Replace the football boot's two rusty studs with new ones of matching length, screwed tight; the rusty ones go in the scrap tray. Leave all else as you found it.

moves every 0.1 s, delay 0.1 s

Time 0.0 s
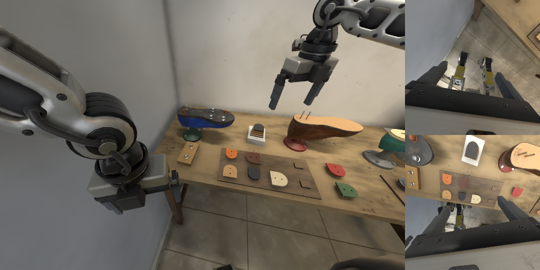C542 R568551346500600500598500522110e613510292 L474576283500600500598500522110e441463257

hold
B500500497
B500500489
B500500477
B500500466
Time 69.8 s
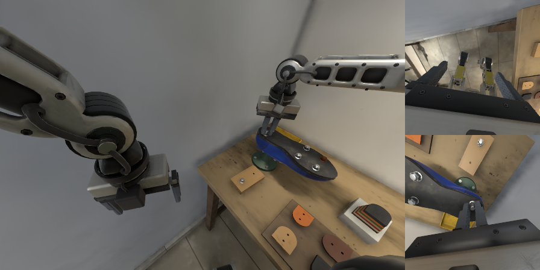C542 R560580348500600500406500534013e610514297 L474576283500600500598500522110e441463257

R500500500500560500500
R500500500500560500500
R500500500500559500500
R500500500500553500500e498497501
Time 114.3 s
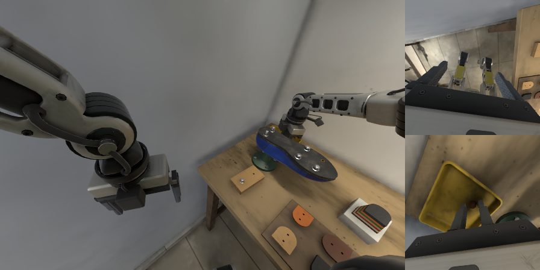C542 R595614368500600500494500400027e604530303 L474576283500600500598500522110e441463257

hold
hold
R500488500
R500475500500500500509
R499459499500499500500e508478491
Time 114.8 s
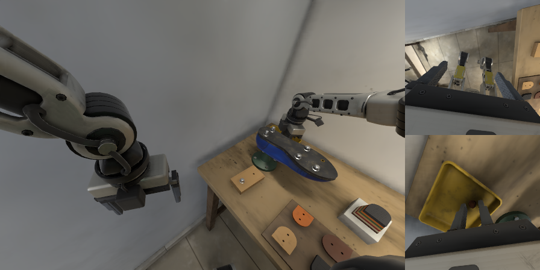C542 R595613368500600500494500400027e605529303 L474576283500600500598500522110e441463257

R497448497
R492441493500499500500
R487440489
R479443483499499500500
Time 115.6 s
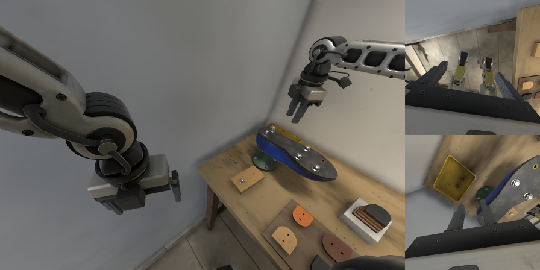C542 R582570357500600501498501400036e614513292 L474576283500600500598500522110e441463257

R452492459e501493496
R451501458499499501500e498496501
R450509458e494496506
R452520460499499501500e490496511
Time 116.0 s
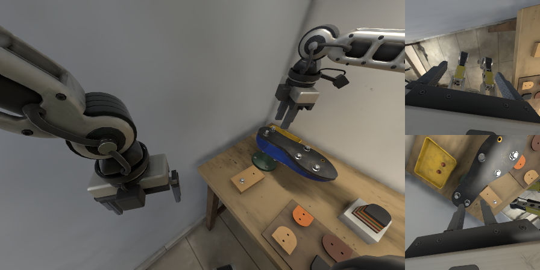C542 R563565340501600501499501400036e615510290 L474576283500600500598500522110e441463257

R456530463499499500500
R463541468499499500500
R470551474499499501500
R479556482499498501500
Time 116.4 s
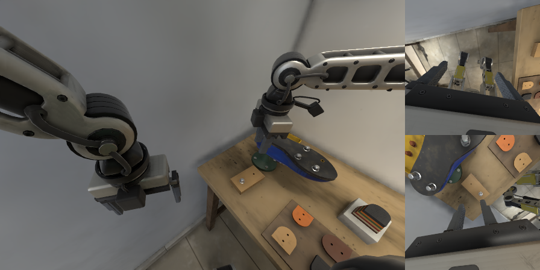C542 R545577325501600501500501400036e609509296 L474576283500600500598500522110e441463258

R487554489e484516518
R494544494e490513512
R498531497e495511507
R499516499
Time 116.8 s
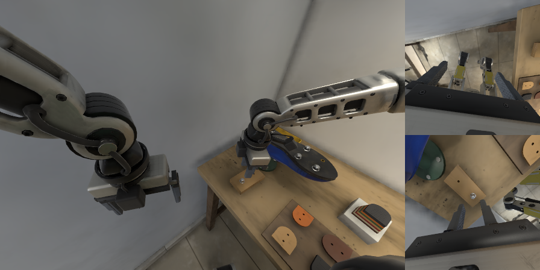C542 R539598319501600500502500400036e603515303 L474576283500600500598500522110e441463257

hold
hold
hold
R500506500500499500488
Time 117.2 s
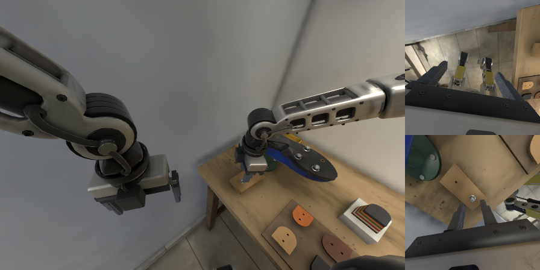C542 R538602319500600500502500400036e602517305 L474576283500600500598500522110e441463258

R500512499e499510502
R500517499e500516502
R500517500
R500514500
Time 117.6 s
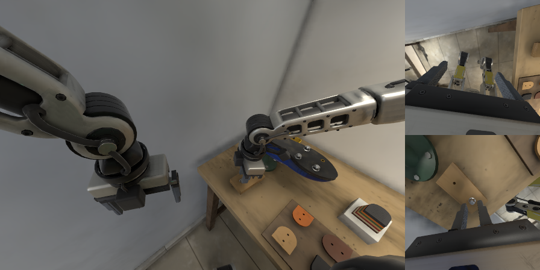C542 R538607319501600500503500400024e602521305 L474576283500600500598500522110e441463257

R500510500
R501506500
R500503500
hold
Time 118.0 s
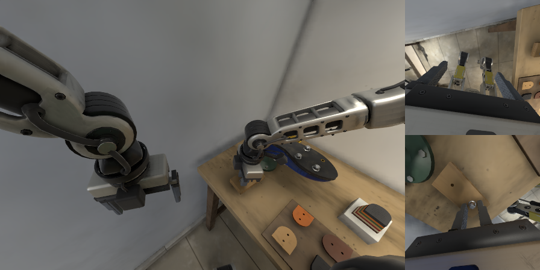C542 R539611319501600500503500400024e601523306 L474576283500600500598500522110e440463257

hold
R500500500500500501476
hold
hold
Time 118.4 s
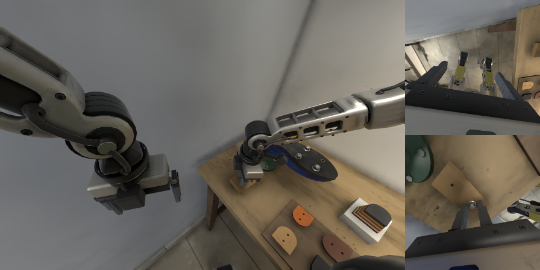C542 R538611319500600500503500400013e601523306 L474576283500600500598500522110e441463257

hold
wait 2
R501489500500495500500
R501477500500489500500
R502462500500482500500
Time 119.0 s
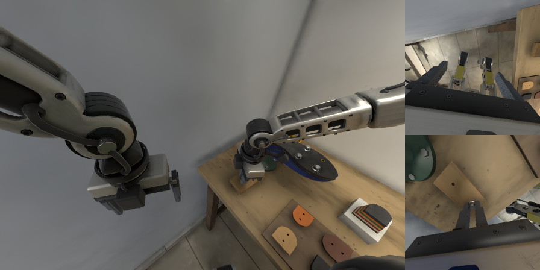C542 R539608319500600500508500400013e602523305 L474576283500600500598500522110e441463257

R505452500500478499500
R512446500500476499500
R520445500499475500500
R531450500499474500500e528490467
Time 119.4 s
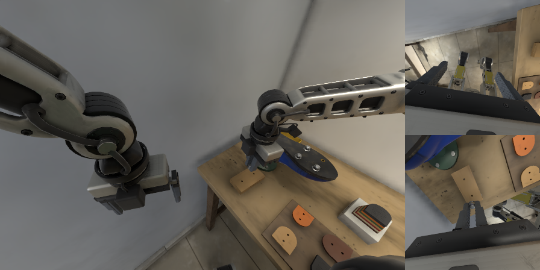C542 R542588319500600501540501408013e608516299 L474576283500600500598500522110e441463257

R541457500500474499500
R550468500500475499500
R557479500499475499500
R560488500499475499500
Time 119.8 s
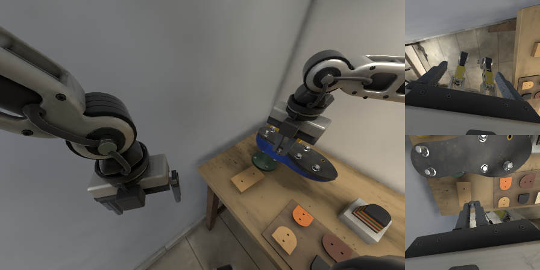C542 R560571319500600501571501430013e621516283 L474576283500600500598500522110e441463257

R561493500499475499500
R558498499500475499500
R553502500500476499500
R540507500500480499500
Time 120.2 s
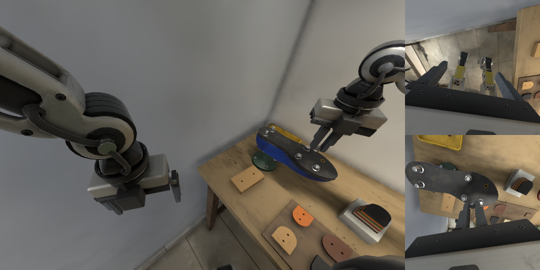C542 R585568319499600501592501460013e629527266 L474576283500600500598500522110e440463257

R525510500499485499500
R513507500499492499500
hold
hold
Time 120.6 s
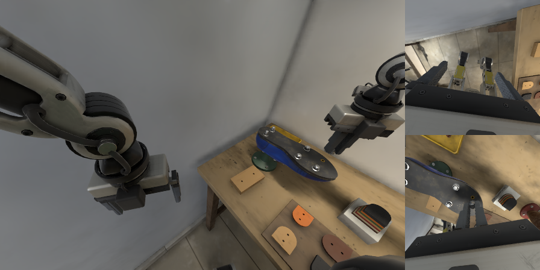C542 R594571319500600500598500478013e631531259 L474576283500600500598500522110e441463257

hold
R500506500
R500511500
R500514500
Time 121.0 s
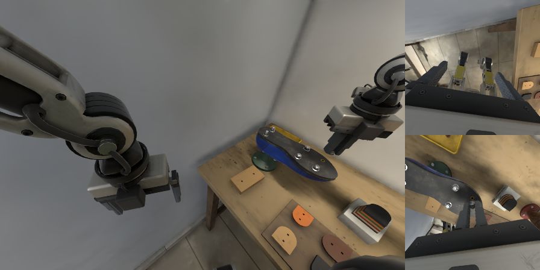C542 R594573319500600500597500478013e631531259 L474576283500600500598500522110e441463257

R500514500
R500512500501500500500e499505498
R500509500
R500507501
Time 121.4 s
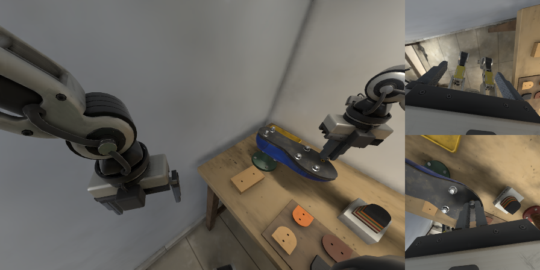C542 R594578319500600500597500478013e631533258 L474576283500600500598500522110e441463257

R500506500
R500503500
hold
hold
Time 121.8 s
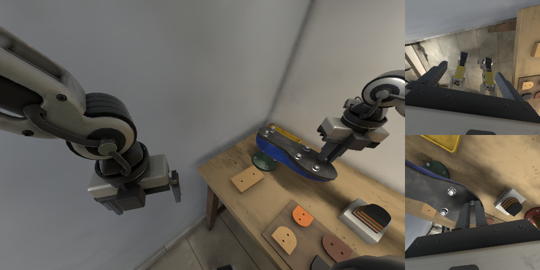C542 R594580319500600500597500478013e631533257 L474576283500600500598500522110e441463257

R500501500500525500500
R500501500500550500500
R500501500500559500500
R500501500500560500500e500503499
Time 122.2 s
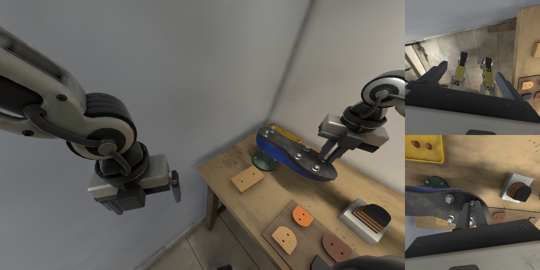C542 R594580319500600500577500436013e631533258 L474576283500600500598500522110e441463258

R500501500500561500500
R500501500500561500500
R500501500500560500500
R500501499500560500500
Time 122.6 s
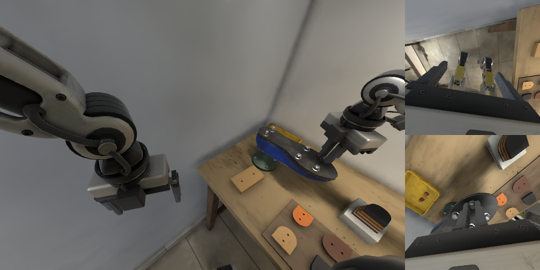C542 R594580319500600500499500400013e631533258 L474576283500600500598500522110e441463257

R500501499500560500500e500502498
R500501499500561499500
R500501500500561499500
R500501500500560500500e500501499
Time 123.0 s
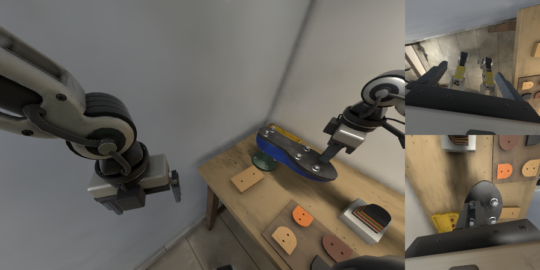C542 R594580319500600500421500439013e631533258 L474576283500600500598500522110e441463257

R500501499500560500500
R500501499500560500500
R500501499500560500500e499503500
R500501499500561499500
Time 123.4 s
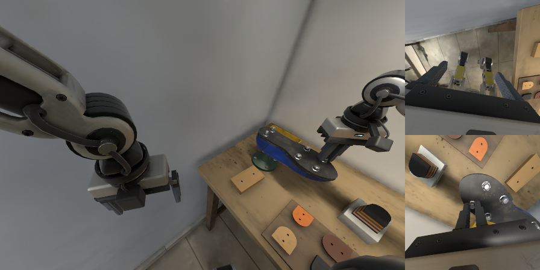C542 R594580319499600500403499522013e631533257 L474576283500600500598500522110e441463257

R499501499500561500500
R499501499500560500500
R499501499500560500500
R499501499500560500500e499501501
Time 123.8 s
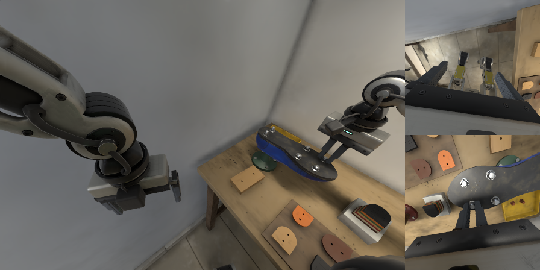C542 R595580319500600500457500590013e631533257 L474576283500600500598500522110e441463257

R499501500500560500500
R499501500500557500500
R499501500500537500500
R499501500500515500500
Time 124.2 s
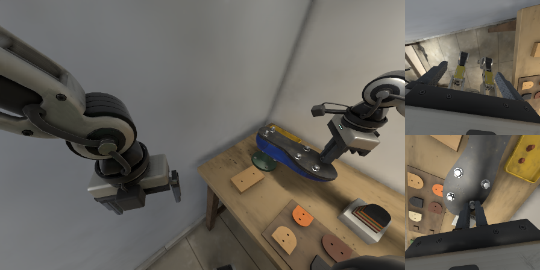C542 R595580319500600500538500593013e631533257 L474576283500600500598500522110e441463257

hold
hold
R499501500500499500511
hold
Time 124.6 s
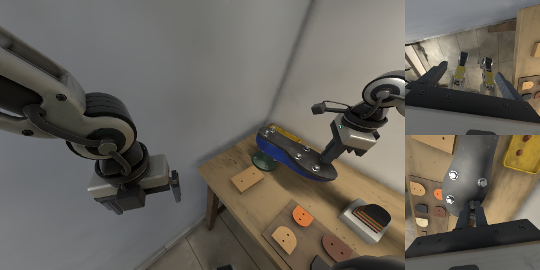C542 R595580319500600500544500590013e631533257 L474576283500600500598500522110e441463257

hold
hold
R500499501500496500500
R500499501500475500500e499504501
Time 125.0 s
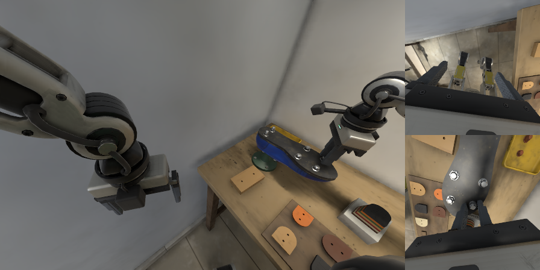C542 R594581319500600500543500591024e631533257 L474576283500600500598500522110e441463257

R500498500500453500500
R500498500500442501500
R500500500499440500500
R500500500500440500500
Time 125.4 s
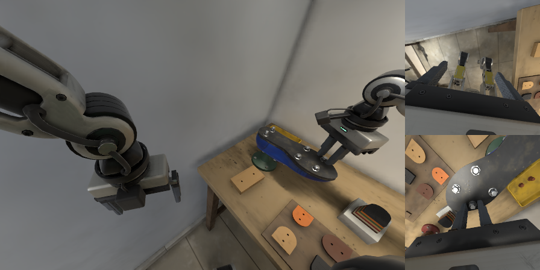C542 R594580319500600500476500597024e631533257 L474576283500600500598500522110e441463257

R500500500500439500500e500502499
R500500500500439500500
R500500500500440500500
R500500500500440500500
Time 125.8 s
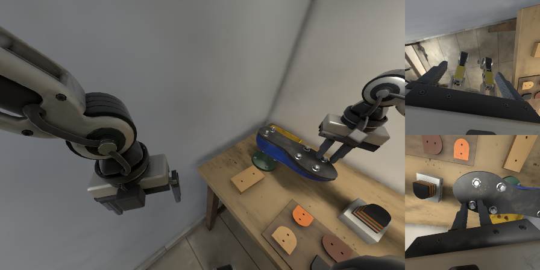C542 R594580319500600500409500542024e631533258 L474576283500600500598500522110e441463257

R500500500500440501500
R500500500500439501500e499503500
R500500500500439500500
R500500500500440500500
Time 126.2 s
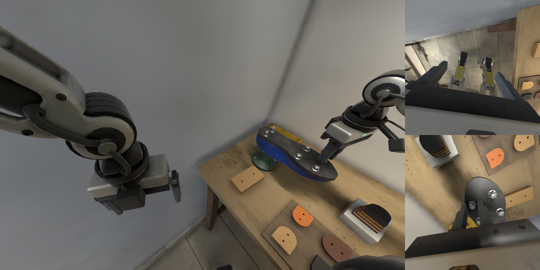C542 R594580319500600500410500456024e631533257 L474576283500600500598500522110e441463257

R500500500500440500500
R500500500500440500500
R500500500500439500500e499502501
R500500500500439500500
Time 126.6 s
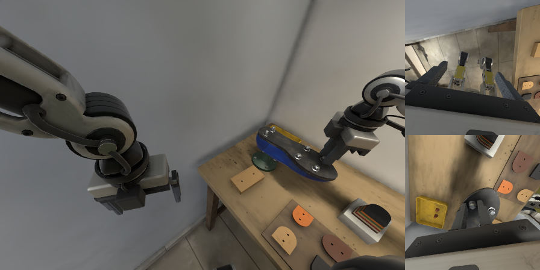C542 R594580319500600500478500402024e631532257 L474576283500600500598500522110e441463257

R500500500500440500500
R500501500499440500500
R500500500499440500500
R500500500500440500500e499503500
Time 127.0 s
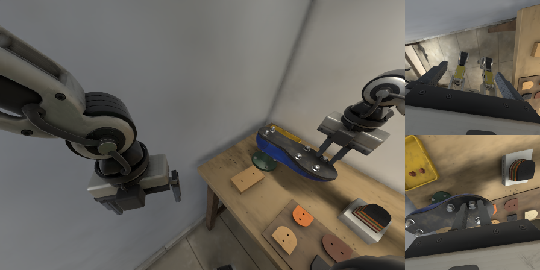C542 R594580319500600500562500422024e631532257 L474576283500600500598500522110e441463257

R500500500500441500500
R500500500500446500500
R500500500499455500476
R500500500500474500500
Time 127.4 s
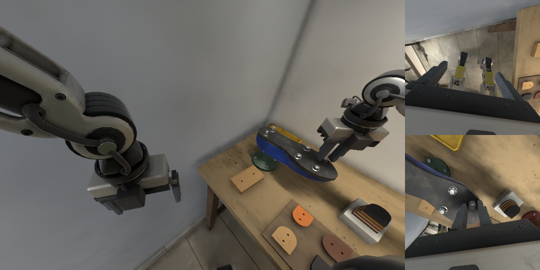C542 R594580319500600500600500493024e631533257 L474576283500600500598500522110e441463257

R500500500500491500500
hold
R500500500500504500500
R500500500500525500500
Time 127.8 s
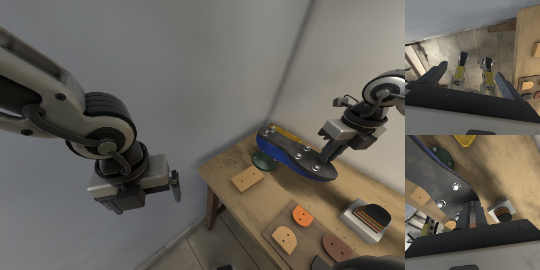C542 R594580319500600500600500507013e631532257 L474576283500600500598500522110e441463257

R500500500500547500500e499502501
R500500500500558500500
R500500500500560500500
R500500500500561500500
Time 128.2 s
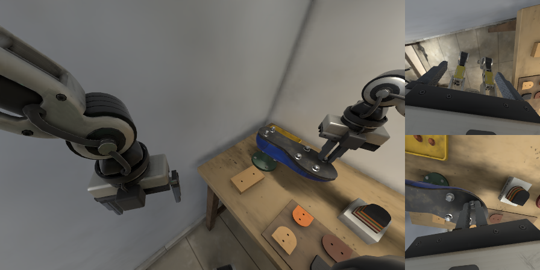C542 R594580319500600500582500443013e631533257 L474576283500600500598500522110e441463257

R500500500500561500500
R500500500500560500500e500502499
R500500500500560499500
R500500500500561499500
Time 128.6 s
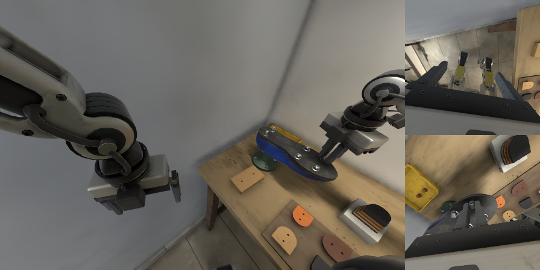C542 R594580319500600500507500400013e631532257 L474576283500600500598500522110e441463257

R500500500500561500500
R500500500501560500500e499504499
R500500500501560499500
R500500500500560499500
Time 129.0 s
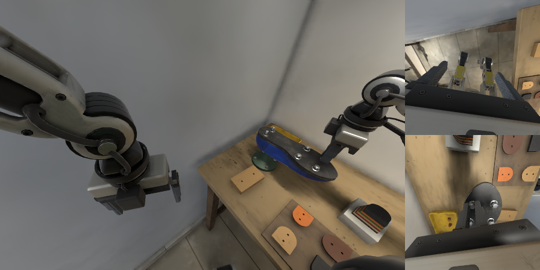C542 R594580319500600500427500432013e631533258 L474576283500600500598500522110e441463257

R500500500500560500500
R500500500500561500500
R500500500500561500500e500502499
R499500500500560499500
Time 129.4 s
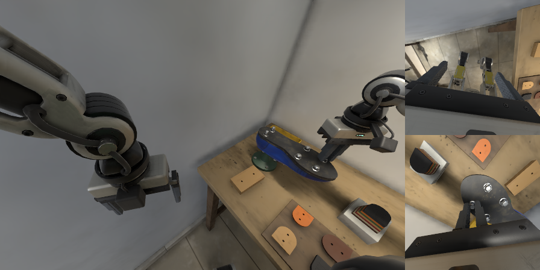C542 R594580319500600500401500515013e631532257 L474576283500600500598500522110e441463257

R499500500500560499500
R500500500500560500500
R500500500500561500500e499504500
R500500500500561500500
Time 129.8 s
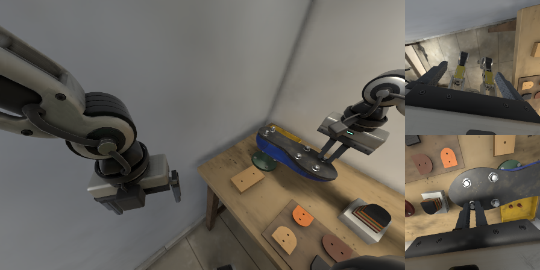C542 R594580319500600500449500586013e631532257 L474576283500600500598500522110e441463257

R499500500500559500500
R499500500500553500500
R500500500500544500500
R500500500500526500500
